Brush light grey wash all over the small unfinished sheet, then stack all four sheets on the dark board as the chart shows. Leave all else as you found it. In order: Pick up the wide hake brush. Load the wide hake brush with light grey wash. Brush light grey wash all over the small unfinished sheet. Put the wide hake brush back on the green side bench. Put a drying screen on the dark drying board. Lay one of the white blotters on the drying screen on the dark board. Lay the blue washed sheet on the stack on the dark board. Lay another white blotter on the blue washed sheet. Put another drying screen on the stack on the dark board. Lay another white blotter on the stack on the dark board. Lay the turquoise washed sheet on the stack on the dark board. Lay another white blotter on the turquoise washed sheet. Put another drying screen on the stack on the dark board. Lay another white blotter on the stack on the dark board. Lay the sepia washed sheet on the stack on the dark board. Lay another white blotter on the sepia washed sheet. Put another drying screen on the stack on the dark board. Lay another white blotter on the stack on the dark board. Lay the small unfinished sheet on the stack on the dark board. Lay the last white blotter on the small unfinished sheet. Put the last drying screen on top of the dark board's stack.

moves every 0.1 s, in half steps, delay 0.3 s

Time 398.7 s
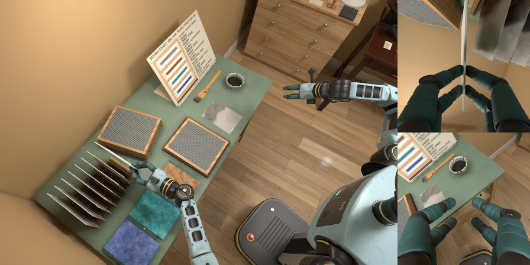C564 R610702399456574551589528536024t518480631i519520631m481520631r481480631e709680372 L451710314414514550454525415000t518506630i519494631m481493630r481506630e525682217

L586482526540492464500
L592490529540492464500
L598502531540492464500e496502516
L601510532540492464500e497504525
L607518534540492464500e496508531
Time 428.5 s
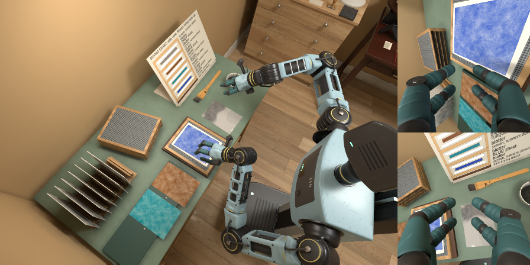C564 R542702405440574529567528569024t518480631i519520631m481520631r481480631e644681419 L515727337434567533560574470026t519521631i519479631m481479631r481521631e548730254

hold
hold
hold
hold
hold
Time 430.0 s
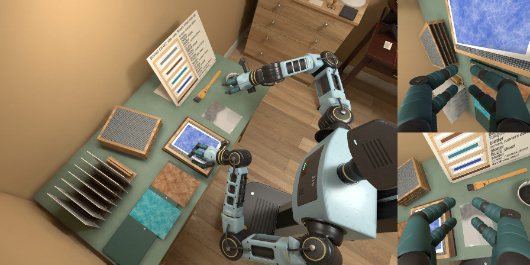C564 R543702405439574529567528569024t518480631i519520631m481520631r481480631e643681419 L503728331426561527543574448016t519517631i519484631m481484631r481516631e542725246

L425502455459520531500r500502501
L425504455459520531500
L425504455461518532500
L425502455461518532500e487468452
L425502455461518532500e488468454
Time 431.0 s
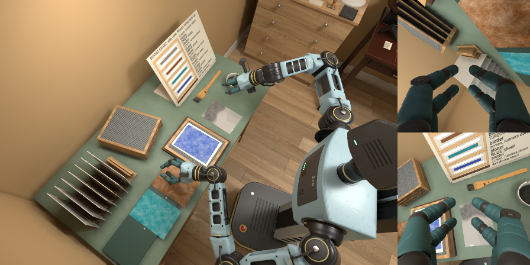C564 R543702405439574529567528569024t518480631i519520631m481520631r481480631e644681419 L473729315410538521498545411015t519515631i519484631m481484631r481516631e536714227

L425504455459518531500
L426502453459518531500
L429502456462518530500
L449500466471514523500
L471502480
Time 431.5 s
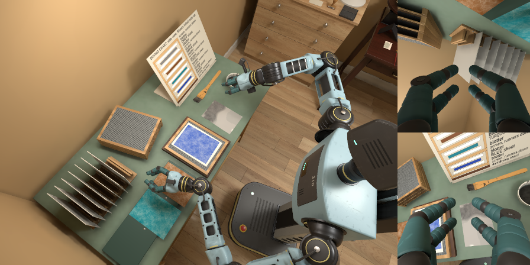C564 R543702405439574529567528569024t518480631i519520631m481520631r481480631e644681419 L459729307406525524480517404015t519515631i519484631m481484631r481516631e536710221

L489500489493504506500
hold
hold
hold
L475504507503500508500
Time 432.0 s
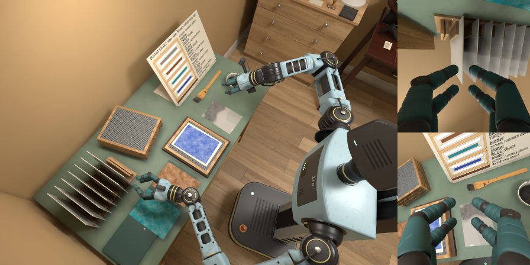C564 R543702405439574529567528569024t518480631i519520631m481520631r481480631e644681419 L451730302406518528472500404015t519515631i519484631m481484631r481516631e536709219

L450510517505500515500
L435514523506500517500
L435514528e488512566
L440510530503500508500e488504566
L449506529e487498564
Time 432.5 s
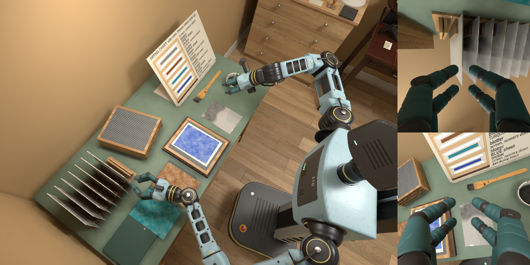C564 R543702405439574529567528569024t518480631i519520631m481520631r481480631e644681419 L446730304405513528472500404015t519515631i519484631m481484631r481516631e535711223

L465502523
hold
hold
hold
hold
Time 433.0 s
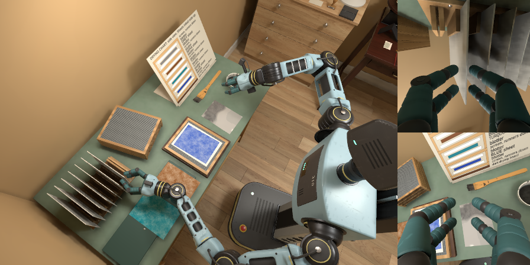C564 R543702405440574529567528569024t518480631i519520631m481520631r481480631e644681419 L436732309404508528472500404015t519515631i519484631m481484631r481516631e533711234

hold
Lt500496501i500506500m500505500r500494500
L501498498
Lt500495500i500506500m500505500r500494500
Lt500494500i500506500m500505500r500494500
Lt500494500i500506500m500505500r500494500
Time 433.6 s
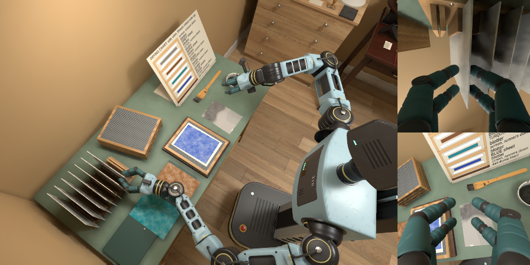C564 R543702405439574529567528569024t518480631i519520631m481520631r481480631e644681419 L435732310404508528472500404009t519513632i519488631m481487631r481512631e533711234

Lt500496500m500505500
Lt500494497i500509496m500509496r500492496
Lt500488493i500517490m500517490r500484490
Lt500484490i500524485m500524485r500477485
Li500522486m500522487r500478486
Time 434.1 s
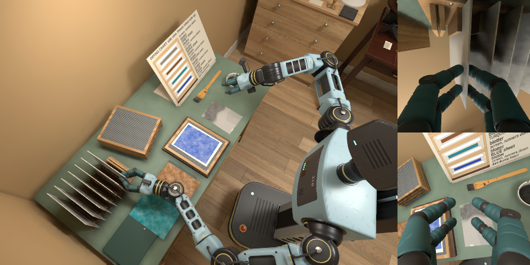C564 R543702405439574529567528569024t518480631i519520631m481520631r481480631e644681419 L435732309404508528472500404000t519508632i519493632m481491632r481507632e533711234

Lt500485492i500521487r500478487
L501498498500500500500
Lm500521488
hold
L503492497500506500500
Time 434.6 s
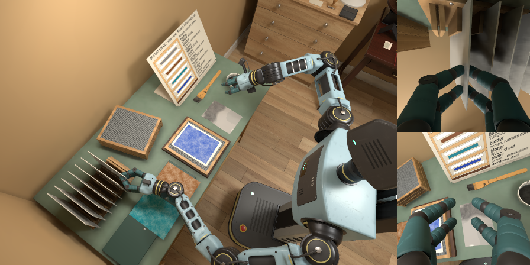C564 R543702405439574529567528569024t518480631i519520631m481520631r481480631e644681419 L435732310405508529471500404000t519508631i519494630m481493630r481506631e533711234

L510480491500516500500
L517466485500524500500
L523454481500528500500
L525448480500530500500
L530442480500530500500
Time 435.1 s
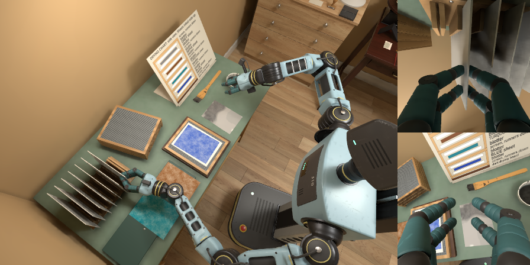C564 R543702405439574529567528569024t518480631i519520631m481520631r481480631e644681419 L436730309406509534466500406000t519507630i519494630m481493630r481506631e533710230

L526450483500524500500
L520464487
hold
hold
hold
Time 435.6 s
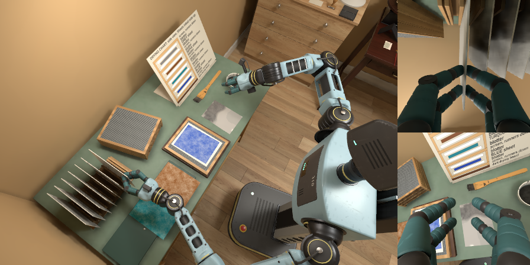C564 R543702405439574529567528569024t518480631i519520631m481520631r481480631e644681419 L441721306413509549451500413000t519507630i519494630m481493630r481506630e534704219

L503496499502502501500
hold
L503498499
hold
hold
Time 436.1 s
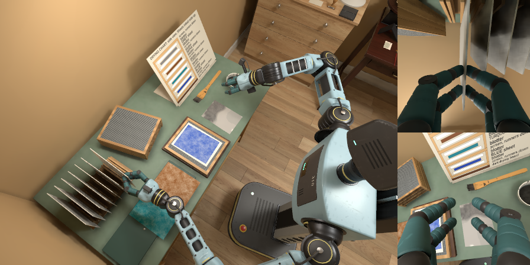C564 R543702405439574529567528569024t518480631i519520631m481520631r481480631e644681419 L441720306414509551449501414000t519507630i519494630m481493630r481506630e534704217

L520476504512498492500
L542456508523494479500
L564442513534492470500
L578440516538492466500
L586446522540492464500
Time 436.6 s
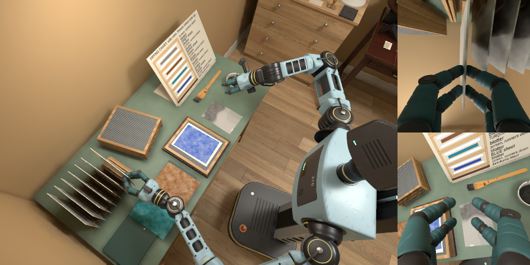C564 R543702405440574529567528569024t518480631i519520631m481520631r481480631e644681419 L443718306414509551450506414000t519507630i519494630m481493630r481506630e534703216

L590452523540492464500e503488488
L595460527542492465500e500490494
L598466529540492464500e500498500
L603474533542492465500e499508508
L606482536540492464500
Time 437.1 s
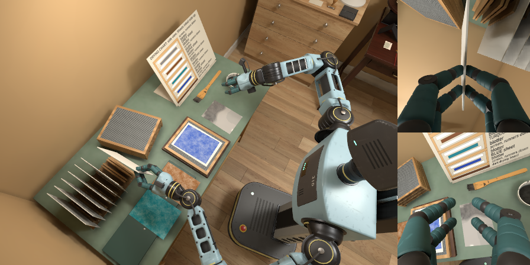C564 R543702405439574529567528569024t518480631i519520631m481520631r481480631e644681419 L458708310414516549460538417000t519507630i519494630m481493630r481506630e535699213

L607490539543492463500
L609498540543490463500
L610508542543490463500
L611514545540490464500
L612522548540492464500
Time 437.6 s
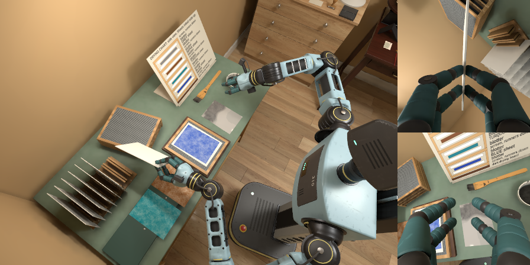C564 R543702405440574529567528569024t518480631i519520631m481520631r481480631e643681419 L478705317416523550477567430000t519507630i519494630m481493630r481505630e535702215

L612530549540492464500e505552556
L609540550542492465500e511558558
L606546552542492465500e517562561
L606556553543492463500e527568562
L603562555541492463500
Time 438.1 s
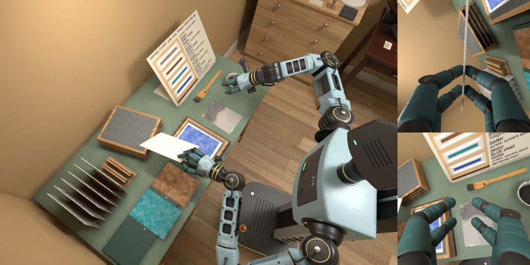C564 R543702405440574529567528569024t518480631i519520631m481520631r481480631e643681419 L499710326419529552498586449000t519507630i519494630m481493630r481505630e536711224

L600570556541492463500
L591572552539492466500
L567556538529494475500t500487494i500522487m500522487r500479488
hold
L519514507
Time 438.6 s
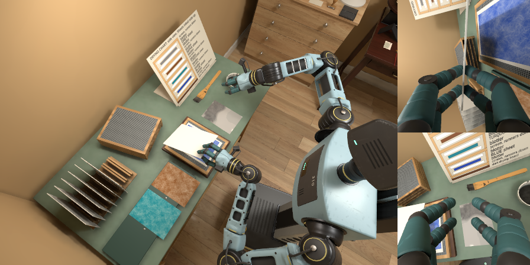C564 R543702405440574529567528569024t518480631i519520631m481520631r481480631e643681419 L518722337424533556523594475000t519507630i519494630m481493630r481505630e542725235

hold
hold
hold
L501516498
L501534496
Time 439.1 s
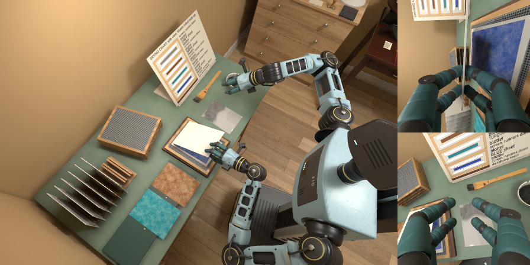C564 R543702405439574529567528569024t518480631i519520631m481520631r481480631e643681419 L523726340425534557529594482000t519507630i519494630m481493630r481505630e545729238

L500548494497500497500e507506488
L503554493493502491500e504502491
L505554493484502481500
L507556492477502471500
L507554492470502466500
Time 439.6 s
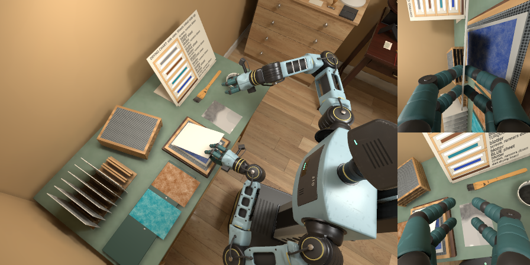C564 R543702405439574529567528569024t518480631i519520631m481520631r481480631e643681419 L523732340426535557530593481000t519507630i519494630m481493630r481505630e546730236

L509550493469502464500
L507536494476502473500
L506520496485500483500
hold
Lt500485492i500520488m500519489r500476486
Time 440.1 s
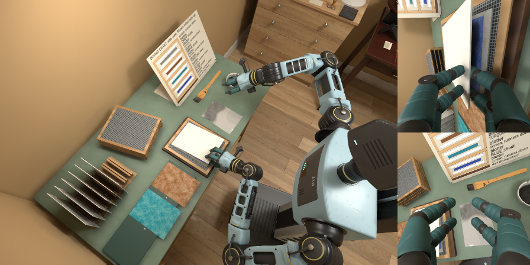C564 R543702405439574529567528569024t518480631i519520631m481520631r481480631e643681419 L524743339435558550547582466000t519508631i519495630m481494630r481507631e546730238

hold
hold
L497498501494500493500t500492497i500511495m500510495r500487494
L495496502489500489500t500501500i500500501m500501500r500501500
L491492505486500486500t500502500i500498500m500498500r500502500
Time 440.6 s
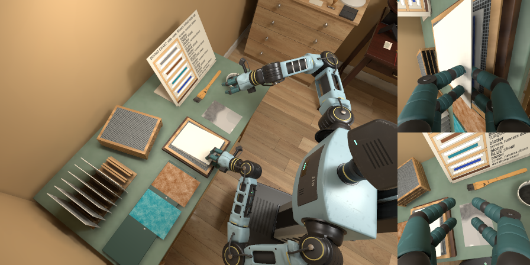C564 R543702405439574529567528569024t518480631i519520631m481520631r481480631e643681419 L524744339437560549549580464000t519508631i519494630m481494629r481508631e546730239

L491492505487500484500t500504499i500496500m500496500r500503499
L490490504487500484500t500509499i500489500m500488500r500509498
L492490503487500484500t500512499i500485501m500484501r500512498
L501490498488500487500t500508500m500490501r500510499
L512492492491502490500t500503500i500494501r500504500
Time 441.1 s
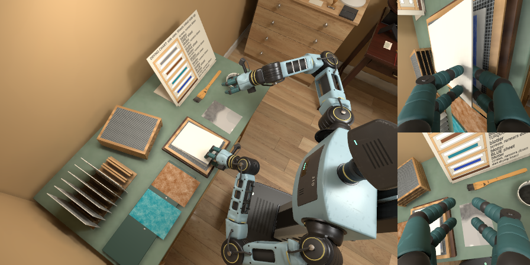C564 R543702405439574529567528569024t518480631i519520631m481520631r481480631e643681419 L523743340442569544555573459009t519514631i519489630m481489630r481514632e545728243

L522494483495500491500t500499500r500500501
L529496477496500494500
L530496473
L529488475497500497500t500498500i500505499m500503500r500496499
L526466478498500499500t500500501i500501500m500500501r500499500e492490499
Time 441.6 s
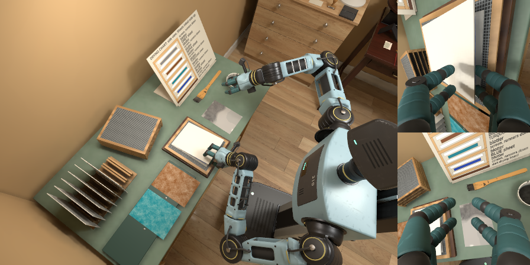C564 R543702405439574529567528569024t518480631i519520631m481520631r481480631e643681419 L525742338447575540560566455027t519521631i519478631m481479631r481522631e544728245

L525442482500500500500
L521422485503500503500t500501500m500499500r500501500
L519416486
L513436488503500503500i500499500
L507460492
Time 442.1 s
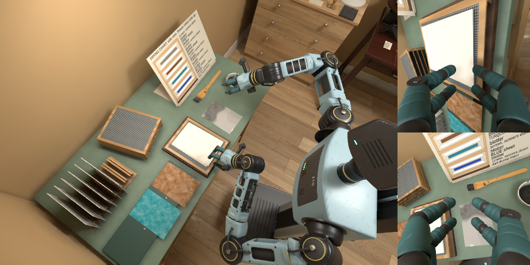C564 R543702405439574529567528569024t518480631i519520631m481520631r481480631e643681419 L530735335448575540560566455025t519521631i519480631m481479631r481521631e543726245

hold
hold
hold
hold
hold
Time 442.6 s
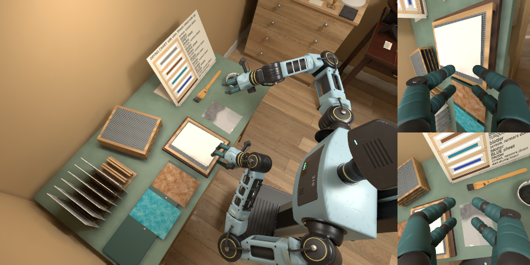C564 R543702405439574529567528569024t518480631i519520631m481520631r481480631e643681419 L531727333447574541559567455026t519521631i519479631m481479631r481521631e542724247

hold
Re503486499 Le500502500
hold
Re506474496
hold
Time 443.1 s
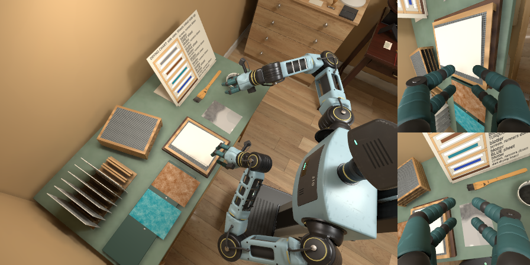C564 R543702405440574529567528569024t518480631i519520631m481520631r481480631e644680419 L531727333447574541559567455026t519521631i519479631m481479631r481521631e542724248

Re506472496
Re508472497
hold
hold
hold
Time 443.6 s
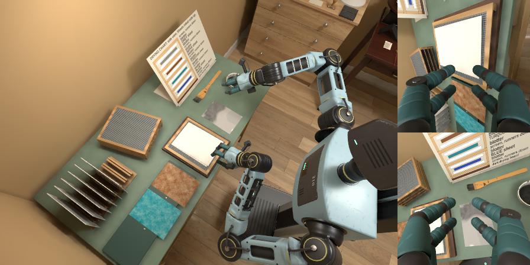C564 R543702405439574529567528569024t518480631i519520631m481520631r481480631e645676419 L531727333447574541559567455026t519521631i519479631m481479631r481521631e542724248

hold
hold
hold
B501500500
B508502496
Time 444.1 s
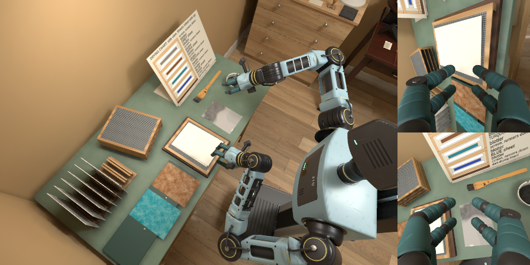C564 R543702405439574529567528569024t518480631i519520631m481520631r481480631e645674419 L531727334447574541559567455026t519521631i519479631m481479631r481521631e542724248

B521505491
B535508485
B545510481
B551511478
B552511478
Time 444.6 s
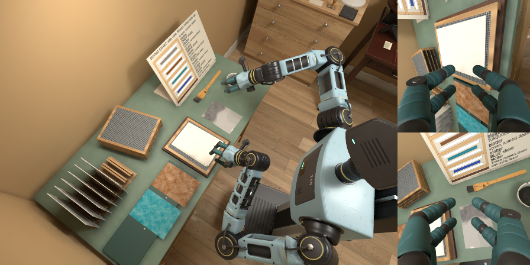C564 R539701408440574530568528567024t518480631i519520631m481520631r481480631e640674420 L526727337447574542558567454026t519521631i519479631m481479631r481521631e533724251

B548511479
B540509482
B529506487
B515503494
hold
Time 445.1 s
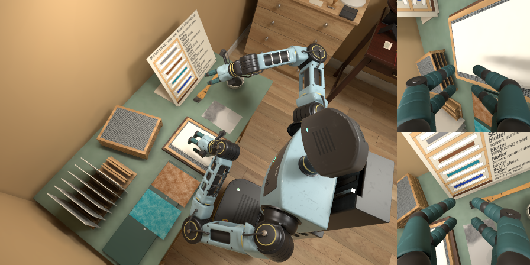C564 R522702420443574534573528562024t518480631i519520631m481520631r481480631e626674423 L504727349451574546555567450026t519521631i519479631m481479631r481521631e506724263

hold
hold
hold
hold
hold
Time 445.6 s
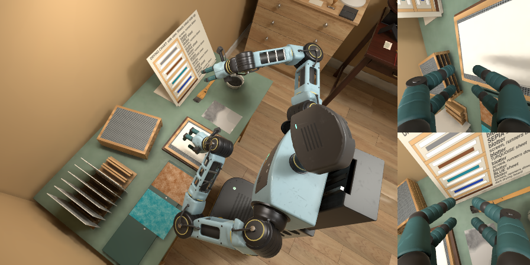C564 R521701421443574535574528561024t518480631i519520631m481520631r481480631e624674424 L502727351451574546554567449026t519521631i519479631m481479631r481521631e502724265

hold
hold
hold
hold
R457510485 L461494501488508508500t500504500i500496500m500496500r500504500
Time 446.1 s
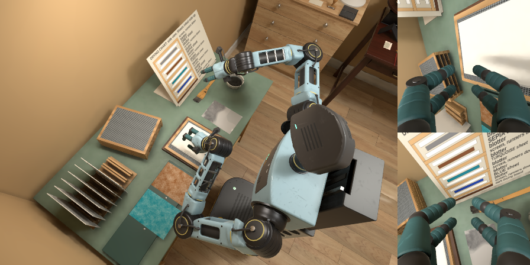C564 R520702421443574535574528561024t518480631i519520631m481520631r481480631e623674424 L501727351451574546554567449026t519521631i519479631m481479631r481521631e502724264

R416522473 L421488505479516515500t500516500i500484500m500484500r500516500
R377532463 L385484507469522522500t500526500i500473500m500473500r500527500
R359536460 L367484509466526525500t500526500i500473500m500472500r500527500
R352534460 L365484508464526526500
R353532462e352480472 L368482507464528526500
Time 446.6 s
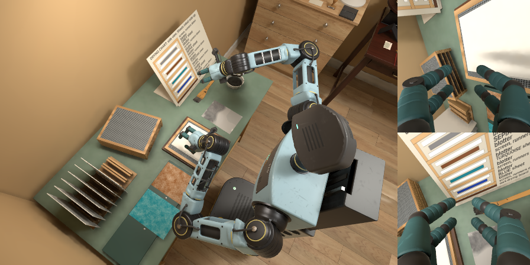C564 R511704419443575535574528561024t518480631i519520631m481520631r481480631e613671425 L492726352450575543547565441055t519536631i519466632m481466631r481535632e499720264

R353532462 L368484507464526526500
R353532464 L368488507465528527500
R352534466502496505500 L365492508465528527500
R352536466501494509500 L365496508465528527500
R355536465501488513500 L364498510465526529500
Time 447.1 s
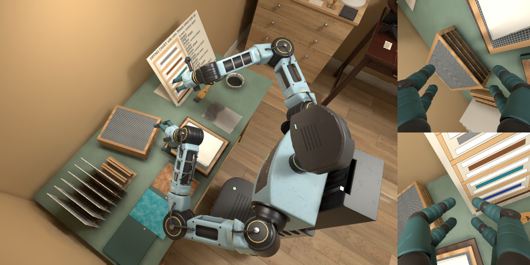C564 R483711413444575535575527561024t518480631i519520631m481520631r481480631e585668420 L467724354444576533525554419089t519553631i519448631m481447631r481552631e493710264

R355538463501484518500 L366500511465526529500e491452529
R359540460503482520500 L366504513465526529500e495452535
R360542456504480523500 L366506513465528529500
R366544452503478525500 L367510513465528527500
R377544452504480523500 L374512512468526526500
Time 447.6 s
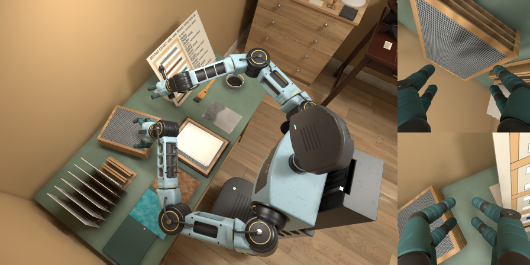C564 R454719407437571531568532566024t518480631i519520631m481520631r481480631e563673408 L440724356436572526501535406089t519553631i519448631m481447631r481553631e490701268

R414532463503484519500 L410508509477518521500
R451518476 L448504505486510514500
hold
hold
hold
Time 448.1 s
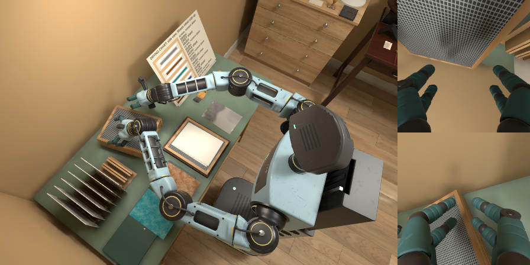C564 R432726399426563524556538573024t518480631i519520631m481520631r481480631e550682392 L419726359430568523484516403089t519553631i519448631m481447631r481553631e492695277

hold
R504502500 L505502498
R509506499499500502500 L510506497
R510520502 L510518496
R510532502 L509532495
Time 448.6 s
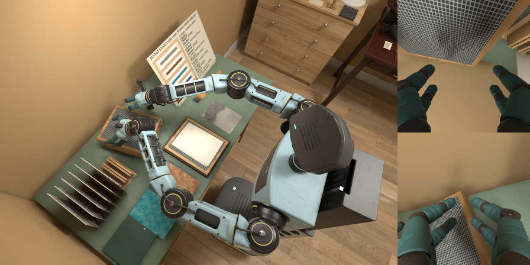C564 R432726399425562524555538574024t518480631i519520631m481520631r481480631e549683392 L418726359429567523483515403089t519553631i519448631m481447631r481553631e492695278

R507544503 L504542495
R506548502 L502548494
R504544501 L501544496
R504536500 L503536497
R501522492 L506524502
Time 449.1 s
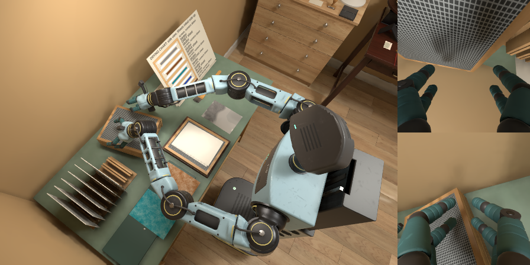C564 R432732399425561524555539574024t518480631i519520631m481520631r481480631e550685392 L419732358429567523483515403089t519553631i519448631m481447631r481553631e493698277

R500514485 L507512509
R498506478 L507506514
R498504478 L507502514
R500500483 L506500511
hold
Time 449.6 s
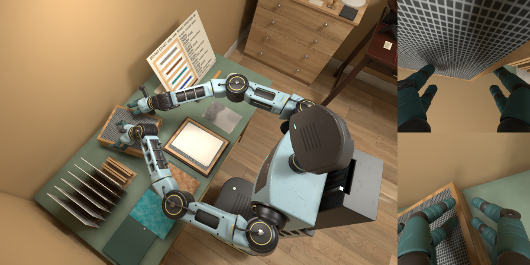C564 R432737398425561524555539574024t518480631i519520631m481520631r481480631e549688390 L419737359429567523483515403089t519553631i519448631m481447631r481553631e494700278

hold
hold
R502494494m500496500 L503492499t500496501
R501486496 L503486499
R503476497 L503476499t500495501
